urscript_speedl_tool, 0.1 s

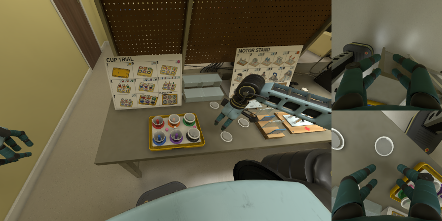R 281 475 298, -2 100 0, -74 -1 -67, 44, tips 19 -30 131, 19 30 131, -19 30 131, -19 -30 131. L -510 406 134, 0 100 0, -47 0 88, 24, tips 19 20 131, 19 -20 131, -19 -20 131, -19 20 131. Base. Head -18 52. Camera 568, 0 79 61, 100 0 0

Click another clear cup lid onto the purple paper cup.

speedl(in_tool([0.117, -0.203, 0.035, -0.03, 0.01, -0.45]), a=5) # right
rq_move(154) # right
set_thumb([0.000, 0.000, 0.000]) # right
set_index([0.000, 0.000, 0.000]) # right
set_middle([0.000, 0.000, 0.000]) # right
set_ring([0.000, 0.000, 0.000]) # right
speedl(in_tool([0.000, 0.000, 0.000, 0.00, 0.00, 0.00]), a=5) # left
rq_move(201) # left
set_thumb([0.000, 0.000, 0.000]) # left
set_index([0.000, 0.000, 0.000]) # left
set_middle([0.000, 0.000, 0.000]) # left
set_ring([0.000, 0.000, 0.000]) # left
set_base([0.000, 0.000, 0.00])
set_head([0.00, 0.00])
